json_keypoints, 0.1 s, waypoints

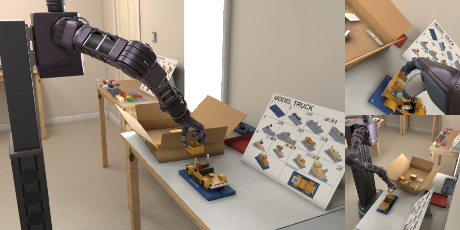R 448 -291 119, 0 0 -100, 100 1 0, 42, tips 13 12 105, 20 67 105, 5 67 105, -8 36 47, -18 35 43. Base. Camera -107 -1347 575, 39 88 -28, 91 -41 -1
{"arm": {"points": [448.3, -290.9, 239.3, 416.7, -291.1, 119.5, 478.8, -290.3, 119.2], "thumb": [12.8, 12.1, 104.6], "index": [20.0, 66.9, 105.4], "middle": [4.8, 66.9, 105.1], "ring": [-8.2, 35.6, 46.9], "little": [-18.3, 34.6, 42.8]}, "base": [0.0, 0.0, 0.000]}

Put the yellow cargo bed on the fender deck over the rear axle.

{"arm": {"points": [449.2, -307.9, 200.1, 425.5, -308.1, 80.1, 473.0, -307.8, 80.1], "thumb": [13.7, 27.3, 102.4], "index": [18.8, 58.6, 104.5], "middle": [5.5, 58.6, 103.3], "ring": [-8.3, 35.3, 47.1], "little": [-18.0, 34.6, 42.8]}, "base": [0.1, -0.1, 0.000]}
